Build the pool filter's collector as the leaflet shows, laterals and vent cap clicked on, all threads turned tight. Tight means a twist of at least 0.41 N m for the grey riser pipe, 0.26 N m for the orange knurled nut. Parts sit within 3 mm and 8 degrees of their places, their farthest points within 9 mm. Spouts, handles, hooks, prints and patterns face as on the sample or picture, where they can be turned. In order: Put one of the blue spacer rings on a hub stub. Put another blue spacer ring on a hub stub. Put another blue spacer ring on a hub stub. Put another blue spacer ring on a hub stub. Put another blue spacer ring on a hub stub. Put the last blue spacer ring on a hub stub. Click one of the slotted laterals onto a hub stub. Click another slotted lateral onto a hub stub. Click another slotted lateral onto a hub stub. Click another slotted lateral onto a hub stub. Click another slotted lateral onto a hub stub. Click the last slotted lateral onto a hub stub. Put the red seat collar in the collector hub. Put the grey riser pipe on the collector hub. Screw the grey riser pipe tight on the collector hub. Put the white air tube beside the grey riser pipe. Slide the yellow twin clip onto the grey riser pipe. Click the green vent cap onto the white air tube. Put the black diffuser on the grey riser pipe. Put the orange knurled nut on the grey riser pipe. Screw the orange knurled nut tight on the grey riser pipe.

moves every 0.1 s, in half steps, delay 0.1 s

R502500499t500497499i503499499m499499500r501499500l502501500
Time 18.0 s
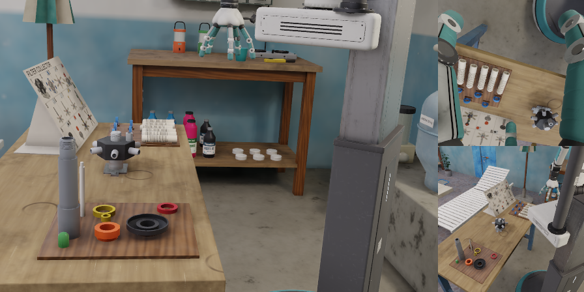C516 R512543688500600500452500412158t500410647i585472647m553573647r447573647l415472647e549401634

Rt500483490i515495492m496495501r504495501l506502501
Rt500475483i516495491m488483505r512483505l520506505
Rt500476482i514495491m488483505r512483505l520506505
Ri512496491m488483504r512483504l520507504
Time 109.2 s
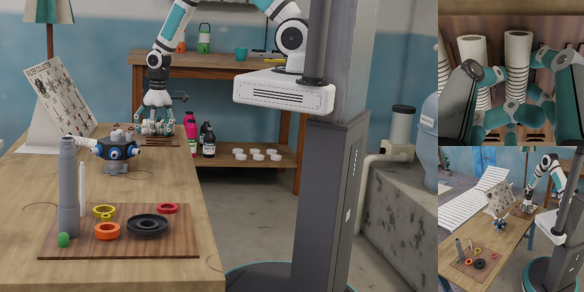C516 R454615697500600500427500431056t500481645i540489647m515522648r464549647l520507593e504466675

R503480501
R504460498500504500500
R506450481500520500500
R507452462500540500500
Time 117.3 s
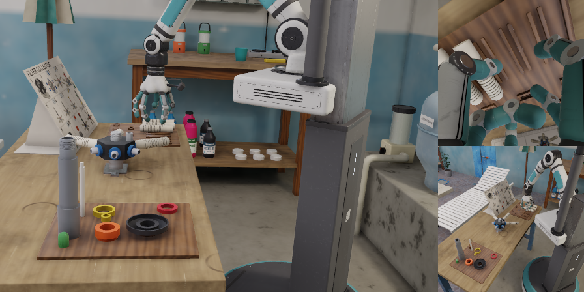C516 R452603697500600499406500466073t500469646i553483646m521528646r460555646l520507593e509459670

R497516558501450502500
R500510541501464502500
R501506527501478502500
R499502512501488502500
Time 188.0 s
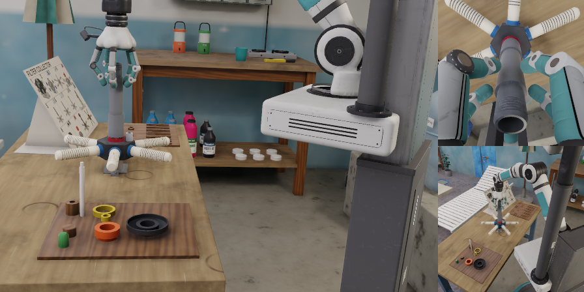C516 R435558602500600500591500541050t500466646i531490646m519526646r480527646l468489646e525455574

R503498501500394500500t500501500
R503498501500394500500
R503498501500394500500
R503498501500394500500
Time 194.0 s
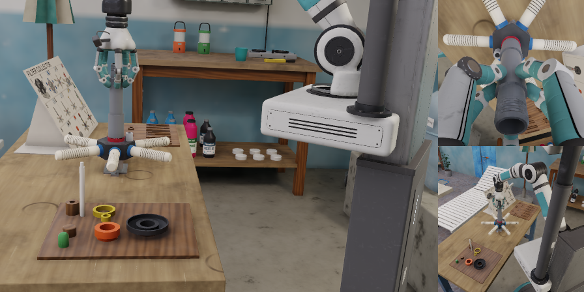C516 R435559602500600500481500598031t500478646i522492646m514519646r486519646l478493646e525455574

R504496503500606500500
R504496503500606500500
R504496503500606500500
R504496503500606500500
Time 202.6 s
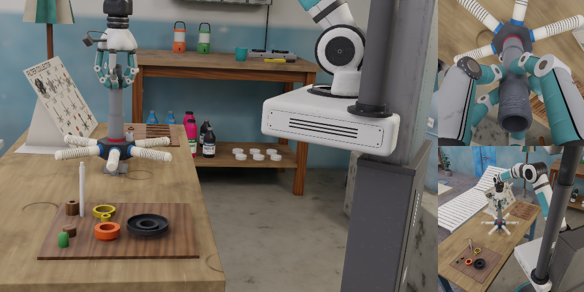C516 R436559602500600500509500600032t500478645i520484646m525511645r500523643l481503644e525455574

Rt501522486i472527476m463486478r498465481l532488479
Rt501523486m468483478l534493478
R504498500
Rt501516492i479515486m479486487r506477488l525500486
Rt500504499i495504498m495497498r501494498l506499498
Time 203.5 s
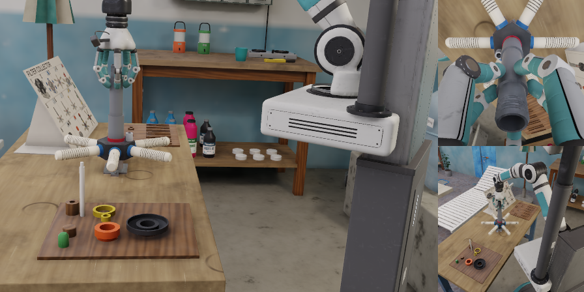C516 R436559602501600500478501598035t500475646i523487646m520517646r491523646l476496647e524455574

Rt500497499i503500499m500503499r497502499l497497499
Rt500492500i508500500m502509500r491505500l491495500
Ri509501500m502511500r490507500l491495500
Ri506501501m500509501r492504501l494496501
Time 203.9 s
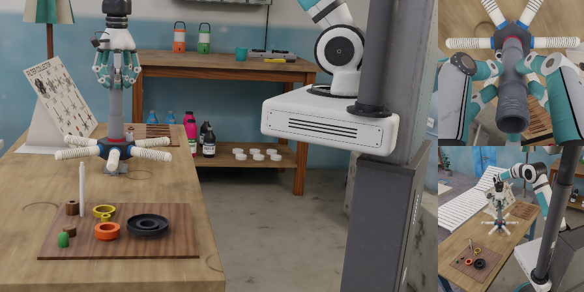C516 R436559602501600500478501598044t500470646i528488646m521521646r486525645l472492646e524455574

Ri503501501m499504501r496501501
hold
R503492501i500501500
R503472501
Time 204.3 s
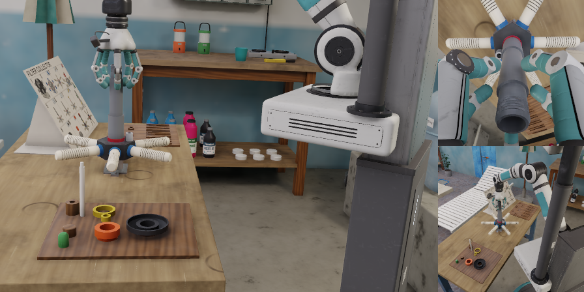C516 R436559602501600500479501598052t500467646i532489647m521528647r480528646l468489647e524455574

R503448501
R503422501
R502412492500498500500
R501426463500494500500
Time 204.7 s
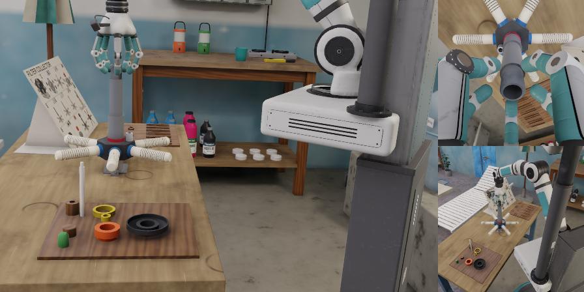C516 R436547602501600500478500598052t500467646i532489647m520527647r480528646l468489647e527453573

R500456432500488500500
R497496406500486500500
R497526390500488500500
R499540385500488500500
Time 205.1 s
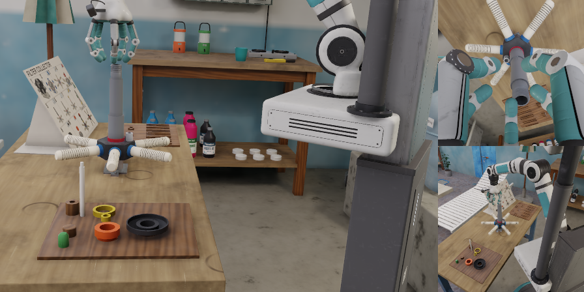C516 R435541586501600500470500595052t500467646i532489647m520527647r480528646l468489647e531450567

R500542386498486501500
R498546387498486501500
R497550390498488501500
R498556392500488500500
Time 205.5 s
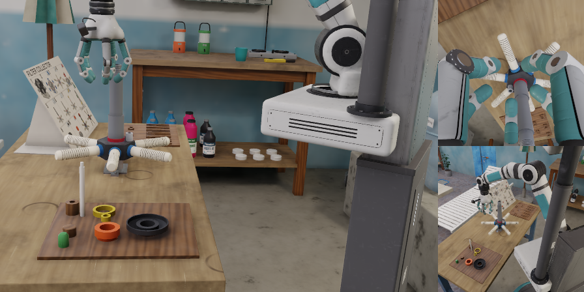C516 R434551561501600500461500592052t500467646i532489647m520527647r481528646l468489647e529450559

R499560394500488500500
R498564396498486501500
R499568401498486501500
R500566402499488503500
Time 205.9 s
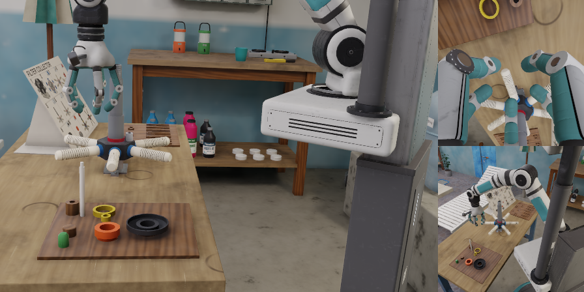C516 R433565537501600501452500588052t500467646i532489647m520527647r481528646l468489647e523454550

R500562407499490503500
R500552420498490501500
R499542439498492501500
R500528459498494501500
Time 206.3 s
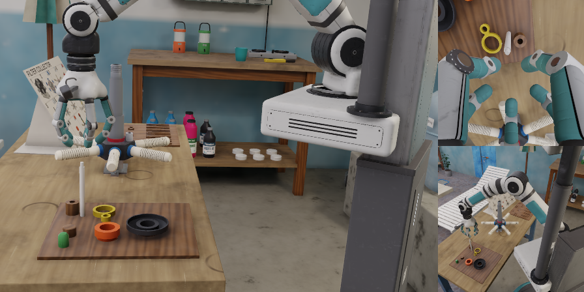C516 R432578519500600501445500584052t500467646i532489647m520527647r481528646l468489647e517461541

R501516472
R502506487500498500500
hold
hold
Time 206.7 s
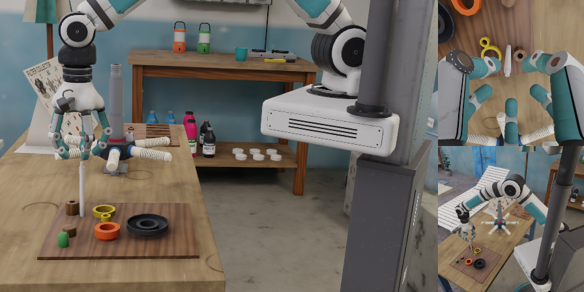C516 R432582513500600501443500582052t500467646i532489647m520527647r481528646l468489647e515464538

hold
hold
R505510502t500502500i498501500m498498500r501498500l502501500
R508524502498500501500t500505500i494502500m496495500r503495500l506502500
R508534502t500508500i491503500m494493500r505493500l509503500
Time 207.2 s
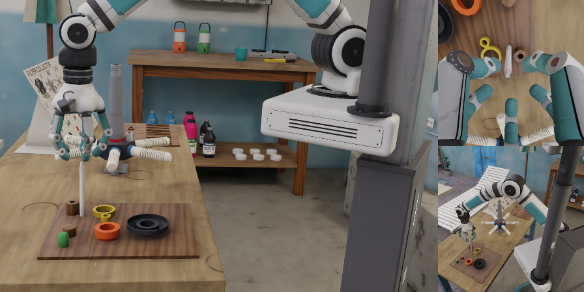C516 R432583514500600500443500582050t500468646i531490647m520527647r481527646l468490647e515464538

R505536502t500503500i498501499m499499499r501498499l502501499
R504530500t500509496i487504494m492489494r508489494l513504494
R502520499t500501500i499500500m499499500r500499500l502500500
R503510501t500503501i498501501m499498501r501499501l502501501
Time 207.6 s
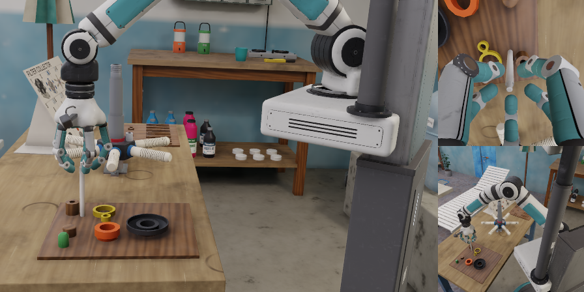C516 R433591514500600500443500582032t500476645i522493644m514519644r486519644l478493644e512467537

Ri501500503m501501503r499501503l499500503
Rt500501500i499501500m499499500r500499500l501501500
Rt500513493i481506490m488483490r512484490l520506490
Rt500501500i499500500m499499500r500499500l501500500
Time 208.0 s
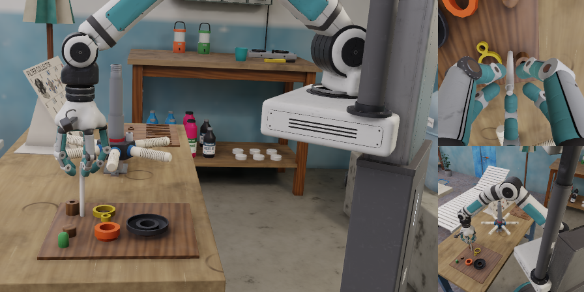C516 R433592514500600500443500582031t500477646i522493646m514519646r486519646l478493646e512468537

Rt500501502i499500502m500499502r500500502l501500502
Rt500497504i504499505m502503505r497504505l496499505
Rt500502501i499500502r500500502l501500502
Rt500505500i496501500m497497500r502497500l504501500
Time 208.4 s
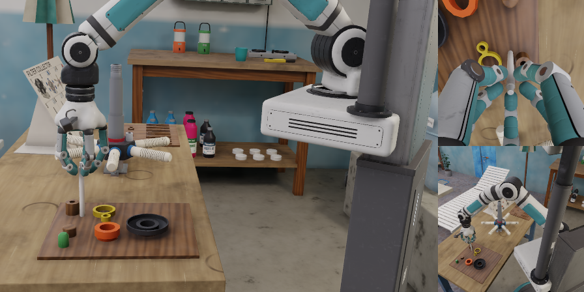C516 R433592514500600500443500582023t500480647i518494647m511515647r488516646l483494647e512468537

Rt500505500i495502500m497496500r503496500l505502500
Rt500505500i495502500m497495500l505502500
Rt500505500i495502500m497496500r503497500l505502500
Rt500505500i495502500m497495500r503496500l506502500
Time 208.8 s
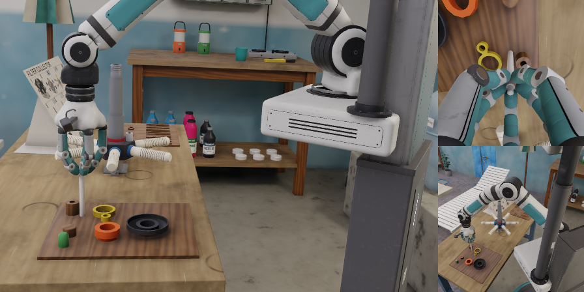C516 R433592514500600500443500582013t500486647i513496647m508511647r491513646l487496647e512468537

Rt500505500i494502500m496495500r503496500l502500500
Rt500500499i499500499m499499499r503496500l501500499
Rt500499499r503495499
Rt500511494i485505491m491486491r508489492l516505491
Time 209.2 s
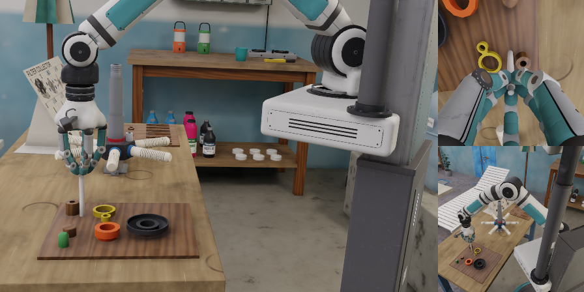C516 R433591514500600500443500582009t500487647i511497648m507510648r493510648l488496648e512468537

Rt500524486i469510477m481473477r517477479l532510477
R503494501t500527483i465512472m479470472r519474474l535512472
R503478501i466511472r518474474
R504458503m479471471l534510471
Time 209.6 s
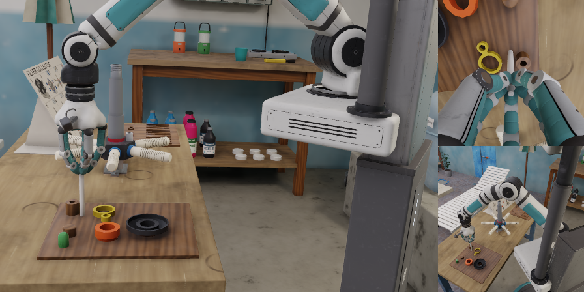C516 R433591514500600500443500582005t500490647i509498647m506508647r494509647l490497647e512468537

R511446517501498502500r518473473
R521442534501494502500
R534450563502490504500
R546460589502486504500
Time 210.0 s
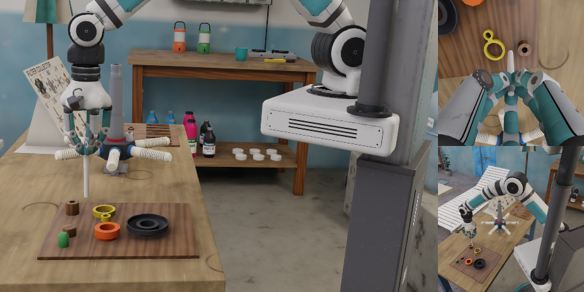C516 R436580519499600500441499581005t500490647i509498647m505509647r494509647l490497647e517461540

R552468599505482504500
R553468601505482504500
R549468603505482504500t500527479i464511467m478468466r521471468l537511466
R539468606505482504500t500527480i464511469m479468468r520471470l537511468
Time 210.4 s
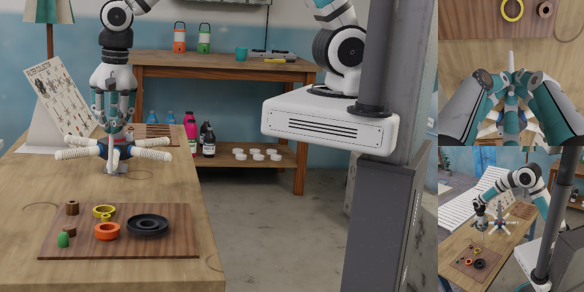C516 R446573540495600502431495572005t500490647i509498647m505509647r494509647l490497647e529450549

R528468610505482504500t500527479i464511467m478468466r520471468l537511466
R517466611506482503500t500530476i461512462m476465461r522468463l540512461
R506466613506484503500t500532473i458513457m474463456r524466458l543513456
R496468611506484503500
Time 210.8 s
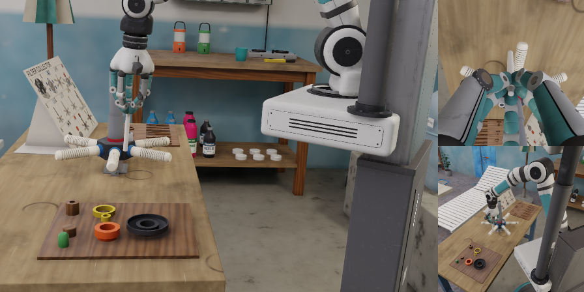C516 R451566564491599504422490562004t500490647i509498647m506508647r494509646l490497647e539444557

R491470609506484503500
R490472603506484503500
R491480589505486504500t500529477i461511463m476466462r522468464l540512462
R495492571504490503500i461511464m477466463r522469465l539512463
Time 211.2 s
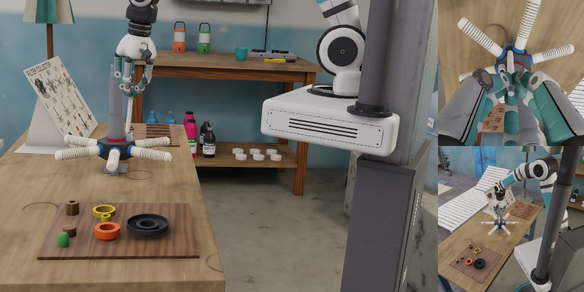C516 R448560587488599507416486552004t500490646i509498647m506508647r494509646l490497647e541444564

R499506544503494501500t500526481i464510469m478469468r520471470l536511468
R500514521503496501500t500524483i467509473m480471472r518473473l534510472
R502512508
hold
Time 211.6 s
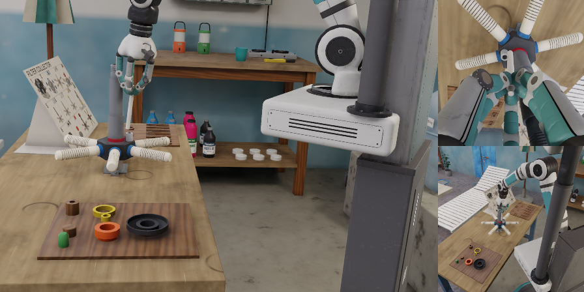C516 R448562596487599507413485548004t500490647i509497647m506508647r494509646l490497647e539445567

R503498501
hold
R503498501501498502500
R505498509501482502500
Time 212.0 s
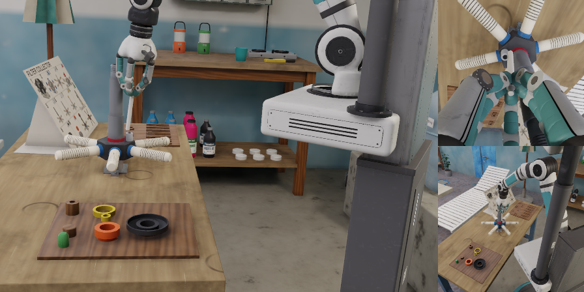C516 R448563596486599508413484547004t500490647i509498647m506508647r494509646l490497647e539445568

R506498519498462501500
R508500527498446501500
R508502532499438503500t500526481i465510470m479470470r519472471l536510469
R506502528501440502500t500529478i462511465m477467465r521469466l539511464
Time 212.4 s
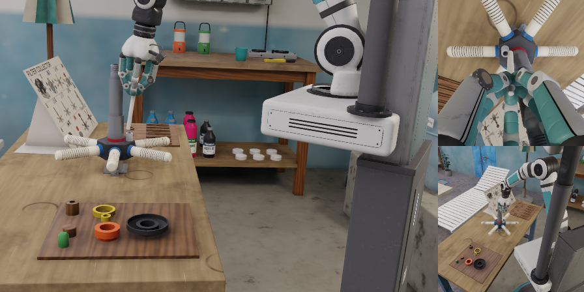C516 R448563600484599503403484519004t500490647i509498647m506508647r494509646l490497647e539445570

R503504523500450500500t500531475i459512460m475465459r523467460l542512458
R503508514500470500500t500532473i458513458m474464457r524466458l543513456
R504514507500486500500t500530476i460512462m476465461r523467462l541512460
R504514503t500525481i466510471m479470470r519472471l536510469
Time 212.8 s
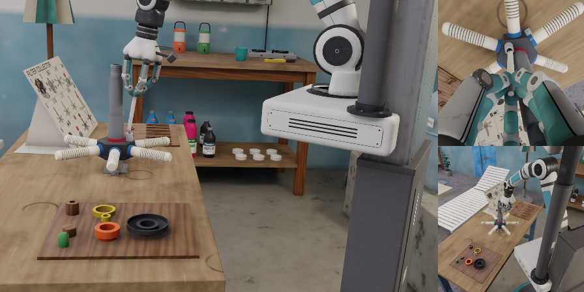C516 R449565604483599497402483489004t500490646i509498647m506508647r494508646l490497647e538446573

R503512501t500524483i467509473m480471473r518473473l534510471
R503512501
R503512501
R503508501t500526481i466510470m479470470r519471470l536510468
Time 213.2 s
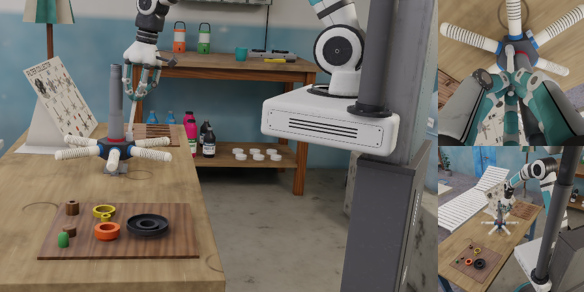C516 R449568604483599497402483488004t500490647i509497647m506508647r494509646l490497647e536447574

Rt500529477i462511465m477467464r521469465l539511463
Rt500531474i459512460m475465459r523467460l542512458
Rt500532473i458512458m474464457r524466458l543513456
R502504499501500502500
R500504500499500512500
R497504499496500522500
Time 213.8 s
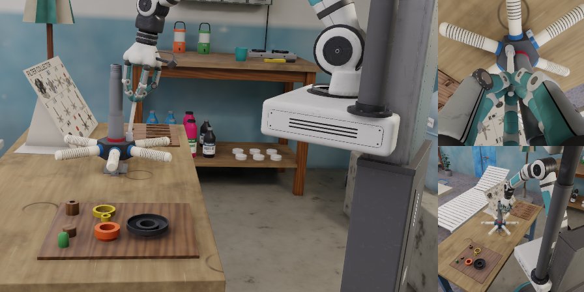C516 R448568604483598498402483488004t500490646i509498647m506508647r494508646l490497647e536448574

R497504499496500530500
R495504498497500531500
R493504499497500531500t500531475m475463456r524465457l543511456
R493504499497502529500
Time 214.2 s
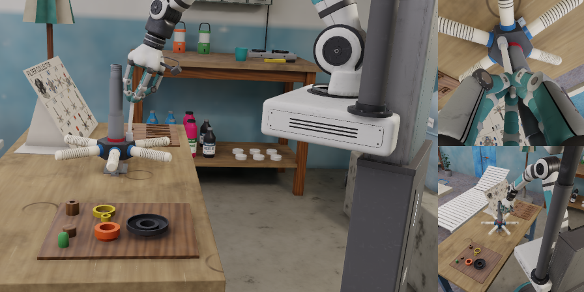C516 R447569604465594495407465488005t500492645i509498647m505509648r494510647l490498647e540445574

R496510500498502522500t500529476m474462454r524463455
R496516500499500514500
R496522500499500510500
R497524499
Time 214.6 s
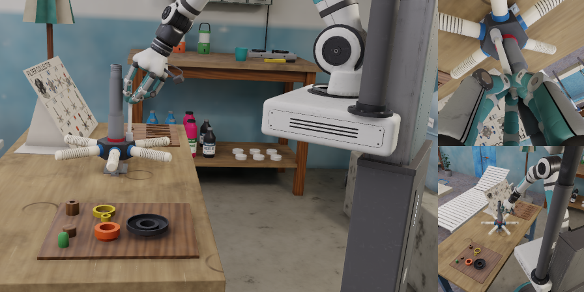C516 R446570604453588494413452489005t500493645i509499646m506510648r493510647l490498647e542445574

R497522499t500528478r525463453l543510457
R499522498
R499522498t500528477i458511457m474461452r525464456l542511457
hold
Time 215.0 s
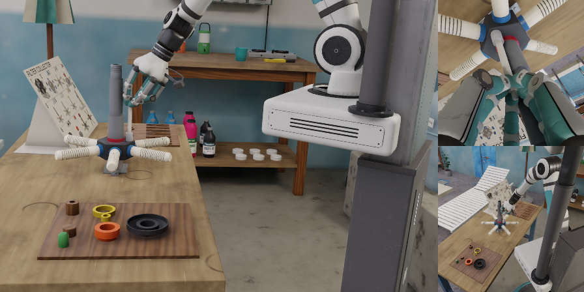C516 R446572604451587494414450489005t500494644i509500646m505511649r493511648l490499646e540446575

R496522497
hold
hold
R498514496m474459452l543508458
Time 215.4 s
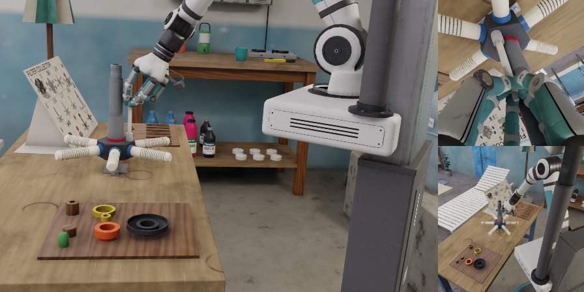C516 R446573604450586494414450489006t500495643i509502646m505512649r493512648l490501646e540446576

R500506496500500500500
R500502496
R500498496
R501496497
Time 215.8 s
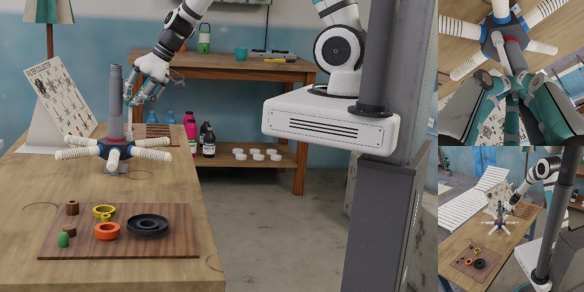C516 R447572604451587495414451489006t500495643i509501646m505512649r493512648l490500646e541445575

hold
hold
R497498499
R495498498
hold
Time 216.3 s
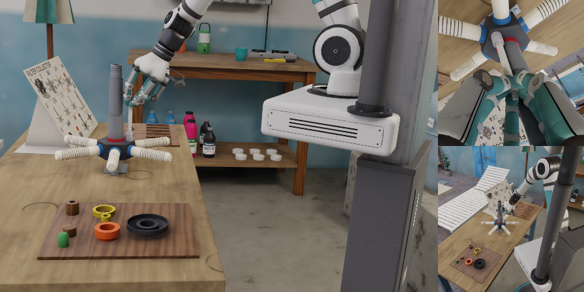C516 R447572604451587495414451489005t500494644i509501646m505511649r493512648l490500646e541445575

Rr525463456l542510457
hold
hold
R503498501500500500500
hold
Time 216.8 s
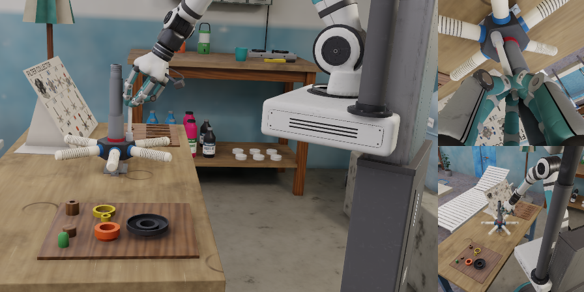C516 R447572604451587495413451489006t500494644i509501646m505511649r493512648l490500646e541445575

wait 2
Rt500525480i461509463m475463459r524466462l540509463
Rt500512492i480505486m487480485r513482486l521505486
Rt500499500i499500500m500499500r500499500l501500500
Ri501500500m499500500r499500500l499500500
Rt500499500i501500500m499500500
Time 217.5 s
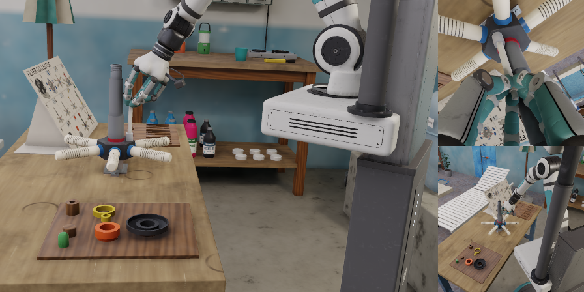C516 R447572604452588495413452489008t500493644i510501646m506512649r493513648l489500647e541445575

Rt500499499i501500499m499500499r500500499l500500499
Rt500498499i501499499m501500498l500499499
Rt500493500i505497499m504503497r498503498l495497499
R502498499t500489502i507495500m506505496r497503497l493495499
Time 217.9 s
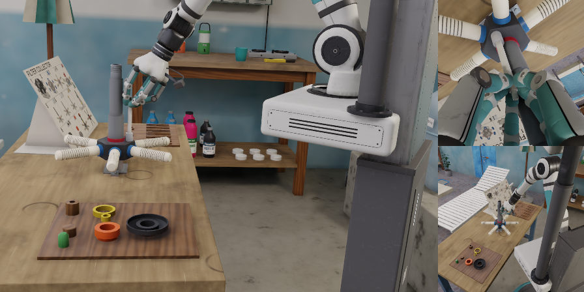C516 R447572604451587495413451489012t500491643i512500646m507514650r491514649l487500647e541445575

Rt500489503i506495501m506504497l493495500
Rt500495502m503501499r498500499l497497500
Rm500499501r499499501l499499501
Rr500499501l501500501
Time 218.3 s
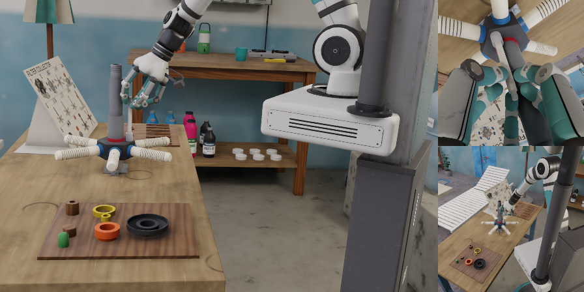C516 R446572603451587495413451489024t500481646i518495647m512517646r488516647l481494646e541445575

Ri500499500
Rl501500500
Rm500499500
R498498501499500503500
R495496503497500504500
R495496503497500504500
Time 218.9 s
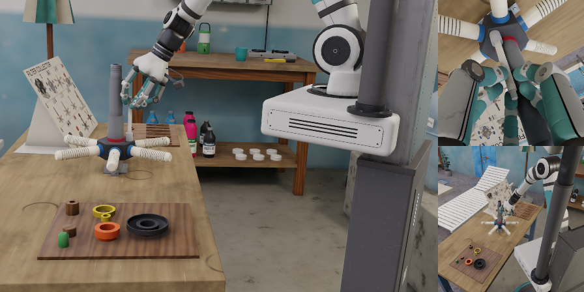C516 R446572603450587494414450489023t500481646i518494647m511516647r489516647l482495647e541445575

hold
hold
Ri499500500m499500500r501499500l501500500
Rt500503501i496501500m497497500r503496500l504501500
Rt500504501i495502500m497496500l505501500
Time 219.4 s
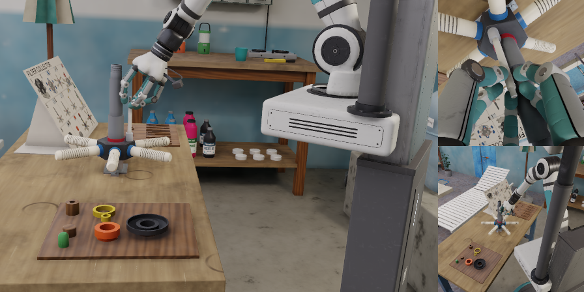C516 R445572604449586494415449489022t500481646i517494647m511515647r489515647l482495647e541445575

Rt500504500i495502500m497496500r503495500l505501500
Rt500506500i495502500m497496500r503496500l505501500
Rt500505497i493502496m496494496r504494496l507502496
Rt500506496i493502495m495494495r505494495l507503495
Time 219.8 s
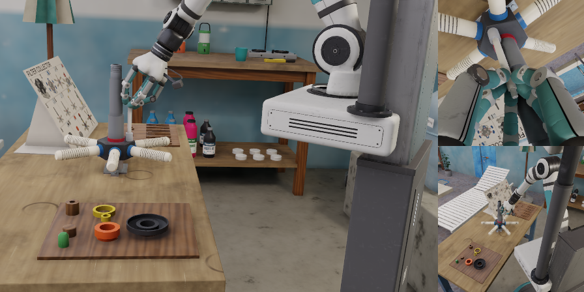C516 R445572604449586494415449489012t500485647i512496647m508511647r492511647l488496647e541445575

R501500502t500509496i490503494m493490494r507491494l510504494
R500502500t500509496i489504495r507491495l510504495
R500502500t500510496i488504494m493490494r507490494l511504494
Rt500510495i487504493m492488492r508488492l512504493
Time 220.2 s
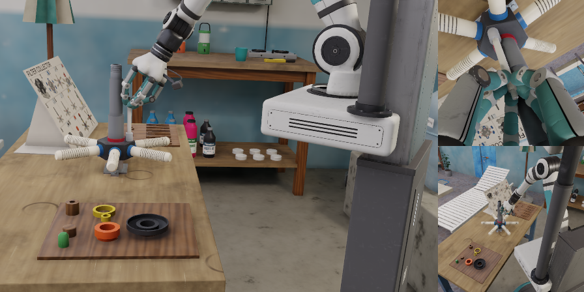C516 R445572604449586494415449489009t500487646i511497646m507510647r493510647l489497646e540446575

Rt500510494i486504491m491486490r509487490l514504492
Rt500511494i485504491r510486490
Ri484504490m490484489r510485489l516504491
R504502500t500512493i483505489m489484488r511484488l517505490
Rt500513493m489483487r512483487l517505489
R504502500t500512493m489484488r511484488
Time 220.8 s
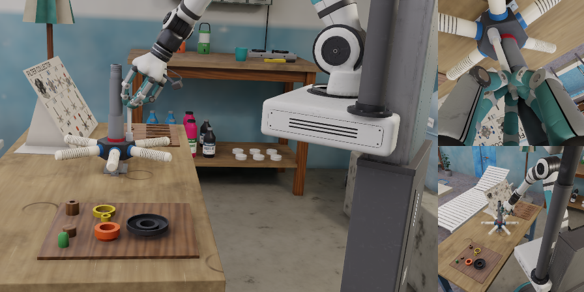C516 R445572604450586494415449489008t500488646i510497646m507510646r493510646l490497646e540446575

Ri484505490m490484489r510485489l516505490
Rm490485489l515504490
Rt500511494i485504491l515504491
R503498501r509486490l514504491
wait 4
Rt500506497i492502496m495492495r505492495l507502496
Rt500499500i499500500m500499500r500499500l501500500
Ri501500500m500501500r500501500l499500500
Rm500501500r500501500
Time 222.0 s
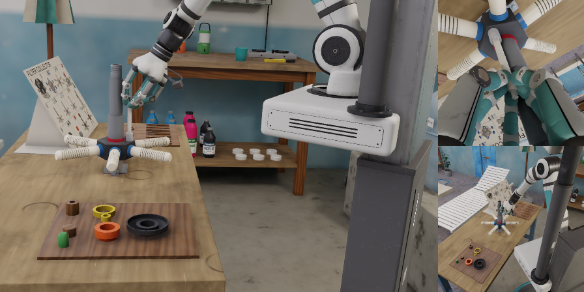C516 R445572604450586494415449489011t500486647i512497647m508511647r492511647l488497647e541446575

Rt500500499i501500499m500500499r500500499l499500499
Rt500499499m501500499r499501499
Rt500495500i505498500m503504499r497504499l495498500
Rt500493500i507497500m504505499r496505499l493497500
Rt500495500i505497500m503504500r497503500l495498500
Rt500499501m501501501
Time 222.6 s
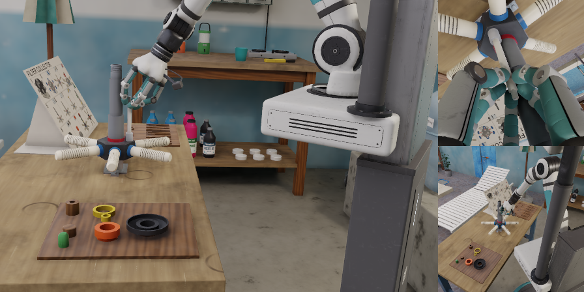C516 R445572604450586494415449489019t500482646i516496646m510514646r490514646l485495646e541446575

Rm500500501r500500501
Rl500500501
hold
hold
R507480501t500499500i501500501m501502500r499501500l499499500
